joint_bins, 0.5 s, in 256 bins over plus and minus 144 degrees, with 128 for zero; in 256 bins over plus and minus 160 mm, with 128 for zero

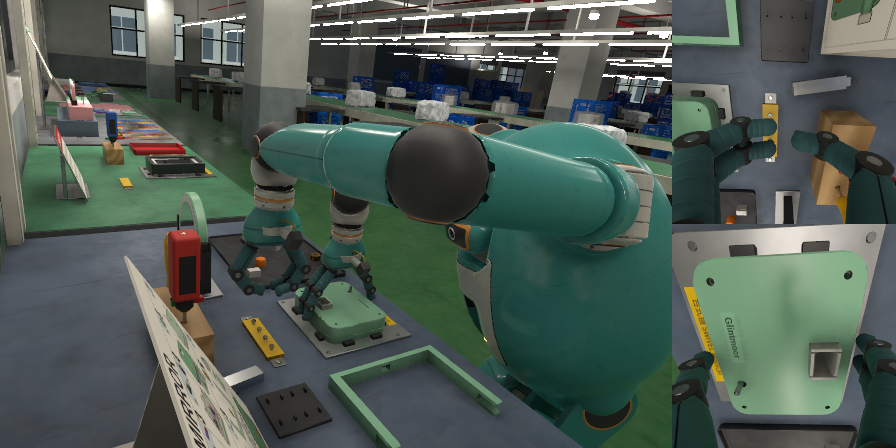R joints 98 35 -79 109 82 -89 65, 384 -13 41, 0 -8 -100, 86 50 -4, 126, tips 0 -80 142, 12 79 144, -12 79 144. L joints 108 60 -82 98 -81 83 89, 511 157 139, 1 0 -100, 88 48 1, 13, tips 0 15 129, 12 -14 131, -12 -14 131. Torso joints 437. Base. Camera 447 816 483, -5 -95 -31, -100 2 9

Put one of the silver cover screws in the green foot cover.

129 131 130 129 131 126 125 255 128 128 128 128 128 128 128 128 128 128 128 128 128 128 128 128 25 128 128 128 128 128 128 128 128 128 128 128 128 128
